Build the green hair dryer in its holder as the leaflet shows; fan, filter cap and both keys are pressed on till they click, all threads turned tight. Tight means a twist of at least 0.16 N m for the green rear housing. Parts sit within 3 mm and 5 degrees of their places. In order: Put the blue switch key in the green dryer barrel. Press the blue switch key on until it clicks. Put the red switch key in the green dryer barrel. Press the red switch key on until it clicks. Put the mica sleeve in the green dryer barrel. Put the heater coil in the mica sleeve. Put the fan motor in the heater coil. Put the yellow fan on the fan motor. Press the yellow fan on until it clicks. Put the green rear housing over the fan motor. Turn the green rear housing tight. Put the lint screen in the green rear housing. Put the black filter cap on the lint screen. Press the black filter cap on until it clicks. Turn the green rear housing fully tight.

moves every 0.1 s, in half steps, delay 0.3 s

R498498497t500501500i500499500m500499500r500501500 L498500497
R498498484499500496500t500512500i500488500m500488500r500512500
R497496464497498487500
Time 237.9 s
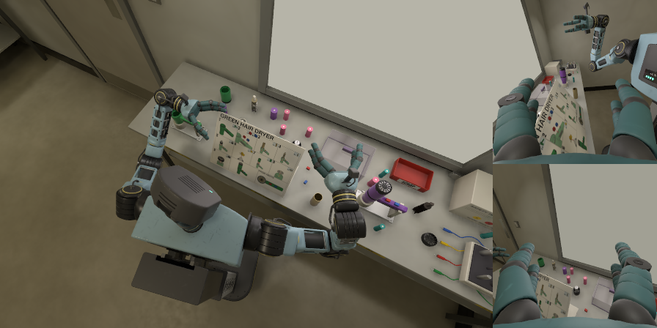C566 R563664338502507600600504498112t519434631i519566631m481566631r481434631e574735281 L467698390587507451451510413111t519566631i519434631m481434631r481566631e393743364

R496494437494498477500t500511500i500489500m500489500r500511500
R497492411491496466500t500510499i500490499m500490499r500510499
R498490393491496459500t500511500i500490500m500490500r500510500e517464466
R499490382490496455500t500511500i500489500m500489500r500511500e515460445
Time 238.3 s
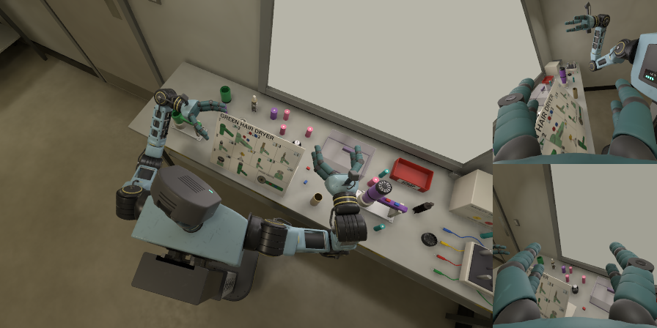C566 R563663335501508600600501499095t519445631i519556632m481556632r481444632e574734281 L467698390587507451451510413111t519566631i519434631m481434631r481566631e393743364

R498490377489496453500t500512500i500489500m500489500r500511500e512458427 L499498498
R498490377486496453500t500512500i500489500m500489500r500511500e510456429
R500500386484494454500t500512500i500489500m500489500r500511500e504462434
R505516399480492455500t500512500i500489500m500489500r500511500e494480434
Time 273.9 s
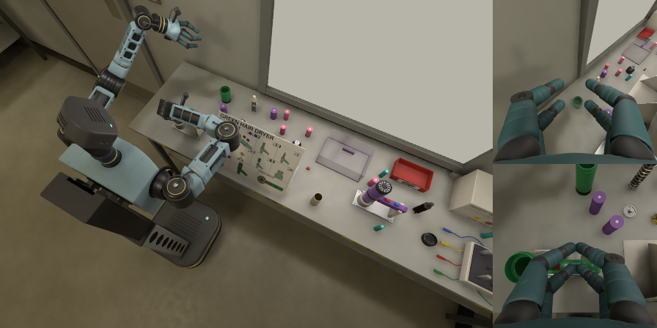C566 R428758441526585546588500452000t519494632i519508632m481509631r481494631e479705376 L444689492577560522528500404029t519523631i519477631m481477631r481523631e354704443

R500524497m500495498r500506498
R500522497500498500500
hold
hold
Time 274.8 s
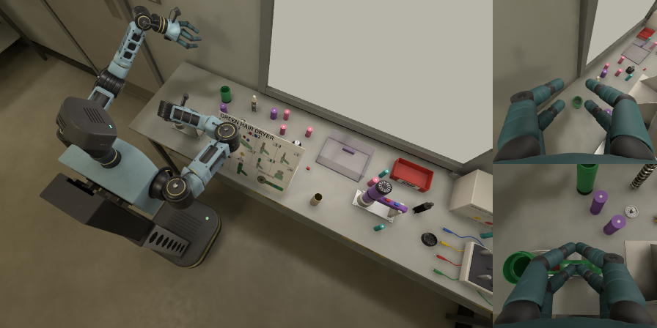C566 R428759441525584547588500452000t519495632i519507631m481509630r481495630e479706376 L444689491577560522528500404029t519523631i519477631m481477631r481523631e354704443

R534428430504500498500t500481500i500517500m500516500r500481500
R548438406504500498500t500483500i500516500r500482500
R564446392505498497500m500510500
R571450390505498497500
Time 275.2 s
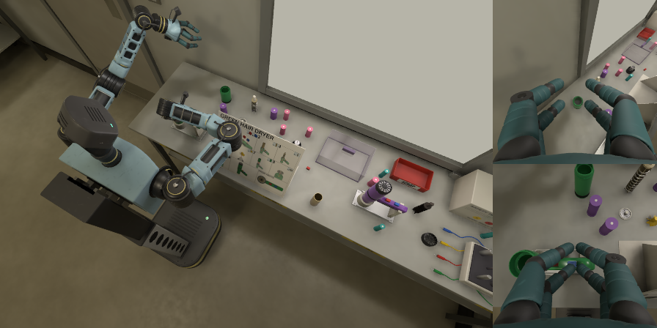C566 R430752438525584547588500452007t519488631i519512631m481512631r481490631e481703374 L444689492577560522528500404029t519523631i519477631m481477631r481523631e354704443

R581450396t500499500r500498500e580474398
R589446405502500497500t500501500e577470382
R603444420502500497500t500501500
R610444434504498495500
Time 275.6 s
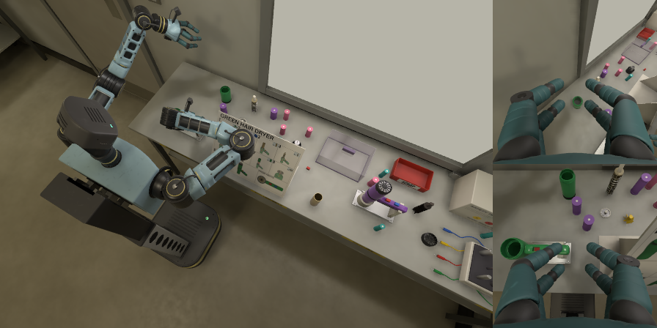C566 R440743421525582551589501454034t519475631i519525631m481524631r481476631e493699363 L444689492577560522528500404029t519523631i519477631m481477631r481523631e354704443

R618444450
R623444459502498497500
R625446463504500498500
R626450459505500497500
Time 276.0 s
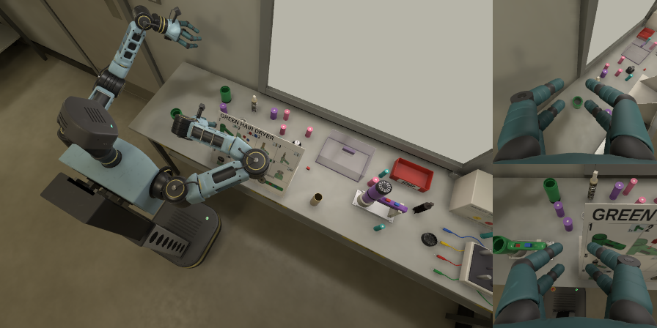C566 R456734408526581553589501455033t519476631i519525631m481524631r481475631e505695342 L444689492577560522527500404029t519523631i519477631m481477631r481523631e354704443

R625458450505500497500
R623468444505498497500
R622478435505498497500
R620488431505498497500
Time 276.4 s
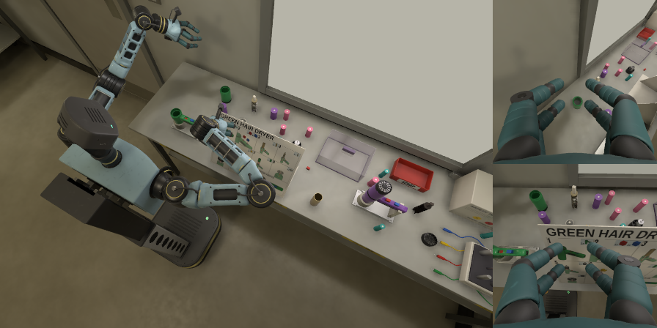C566 R477725402526579555590501455033t519476631i519525631m481524631r481475631e509695315 L444689492577560522527500404029t519523631i519477631m481477631r481523631e354704443

R618498424505500497500
R611510419504500495500e430518385 Le504500498
R599528409504500495500e420520392
R585542404e413522397
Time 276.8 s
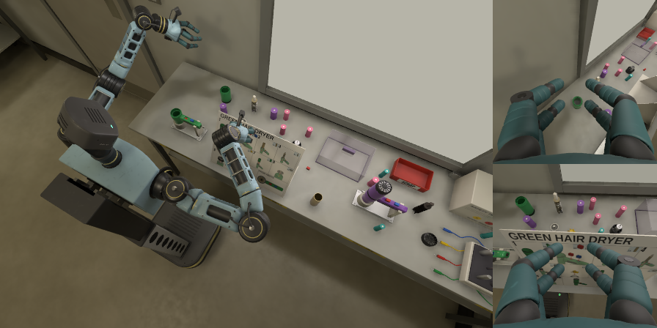C566 R497722391526577558590501457033t519476631i519525631m481524631r481475631e502697290 L444689491577560522527500404029t519523631i519477631m481477631r481523631e354704443

R583544400502500497500e414522412
R586536400504500498500
R595524404502498497500
R602516412502498497500
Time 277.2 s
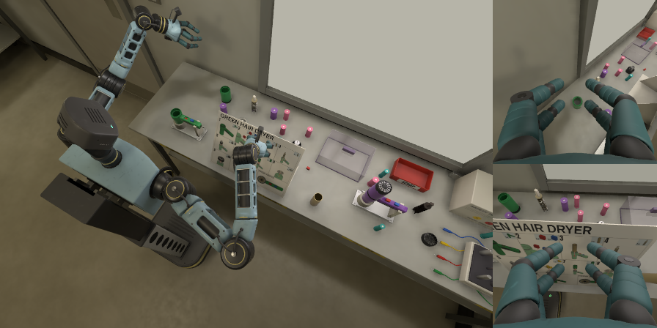C566 R513727376527576560590501457033t519476631i519525631m481524631r481475631e489701271 L444689491577560522527500404029t519523631i519477631m481477631r481523631e354704443

R610520424e483508489
R616528436502500497500e502510501
R621540450e522514517
R620548460
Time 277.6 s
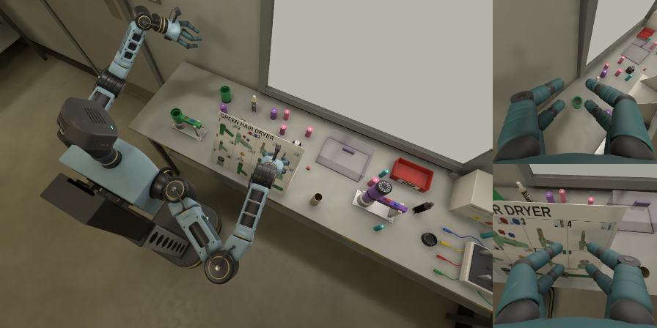C566 R529731361527574561591501458033t519476631i519525631m481524631r481475631e477703262 L444689491577560522528500404029t519523631i519477631m481477631r481523631e354704443

R621552465501500498500
R621556468
R622556476502500497500
R621558485
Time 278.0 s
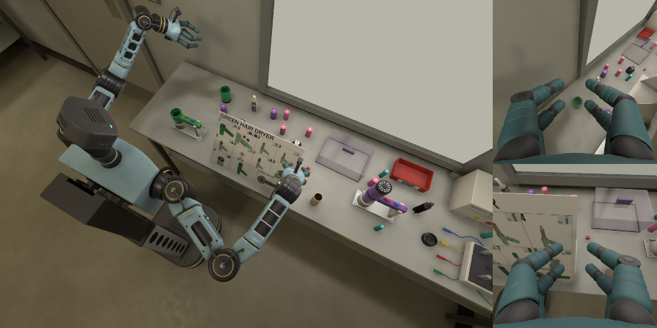C566 R549738352527573563591501459033t519476631i519525631m481524631r481475631e479705263 L444689491577560522528500404029t519523631i519477631m481477631r481523631e354704443

R615564509502500497500
R607568532
R587574561501500496500
R567578580
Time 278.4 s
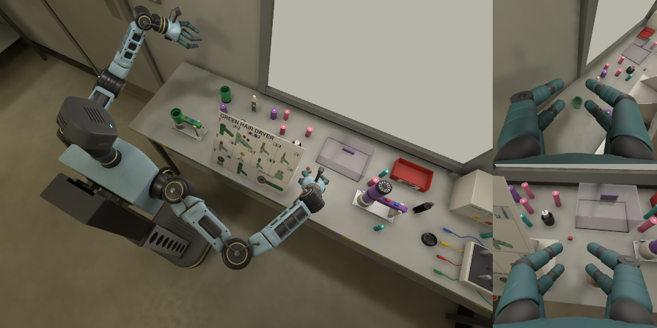C566 R569748348527572564591502460033t519476631i519525631m481524631r481475631e488705270 L444689491577560522528500404029t519523631i519477631m481477631r481523631e354704443

R530576595502500494500
R499572606
R466566608504500495500
R449558605e513512548
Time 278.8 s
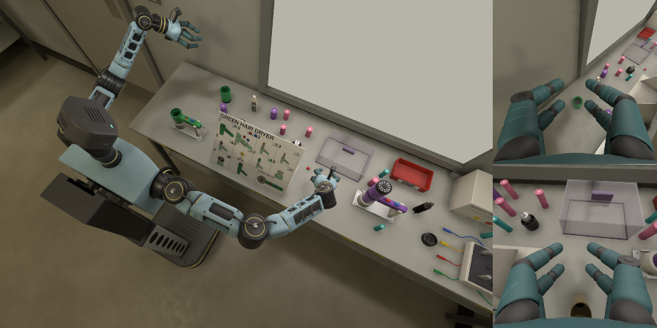C566 R584761357527571565592502460033t519476631i519525631m481524631r481475631e501702287 L444689492577560522528500404029t519523631i519477631m481477631r481523631e354704443

R445544589
R454530568503498500500
R471516541
hold
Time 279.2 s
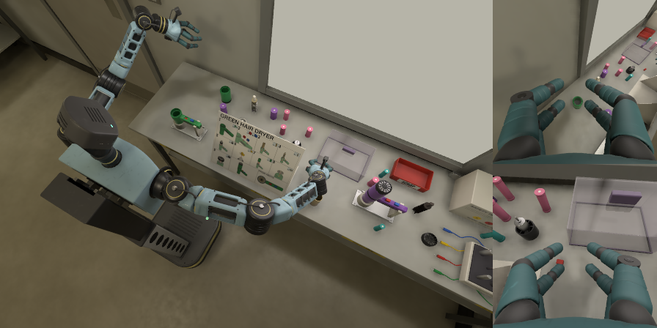C566 R581771374529569566592500460033t519476631i519525631m481524631r481475631e505702298 L444689492577560522528500404029t519523631i519477631m481477631r481523631e354704443

R492500507501500498500
hold
hold
hold
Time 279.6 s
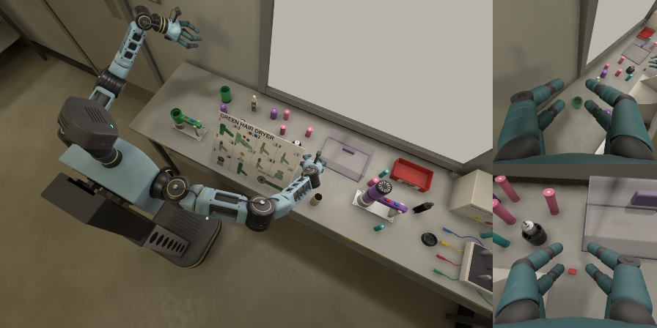C566 R577775381528569567592501461033t519476631i519525631m481524631r481475631e506703301 L444689492577560522528500404029t519523631i519477631m481477631r481523631e354704443

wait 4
R496496499
R494496501
hold
hold
R496496499
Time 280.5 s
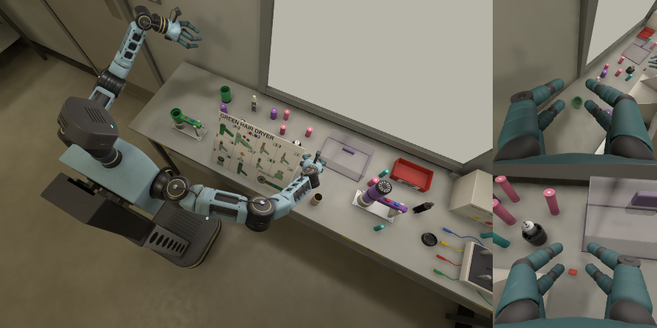C566 R577775381529568567592500461033t519476631i519525631m481524631r481475631e506703301 L444689491577560522528500404029t519523631i519477631m481477631r481523631e354704443

hold
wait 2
R496514499
R494534501
R492552501
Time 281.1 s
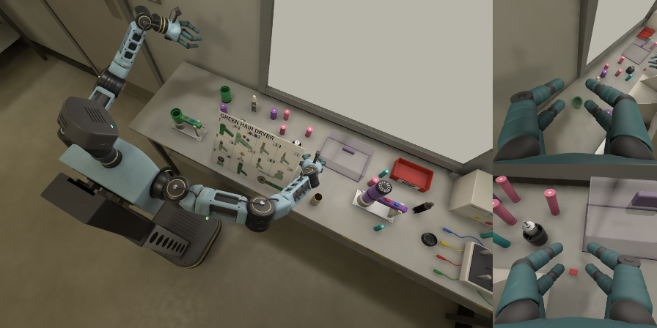C566 R576775381529568567592500461033t519476631i519525631m481524631r481475631e506703301 L444689491577560522528500404029t519523631i519477631m481477631r481523631e354704443

R492558501
R494554501
R496546499
R496534499
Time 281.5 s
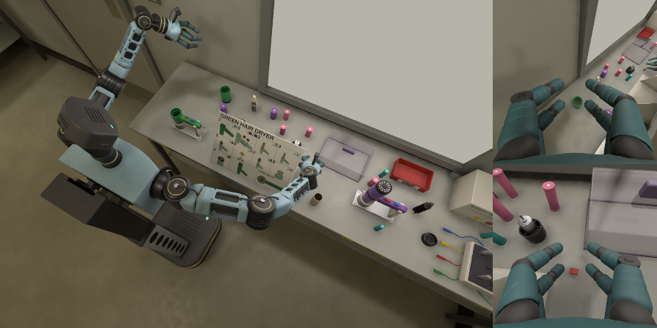C566 R576780381529568567592500461033t519476631i519525631m481524631r481475631e507704303 L444689491577560522528500404029t519523631i519477631m481477631r481523631e354704443

R496524499
hold
hold
hold
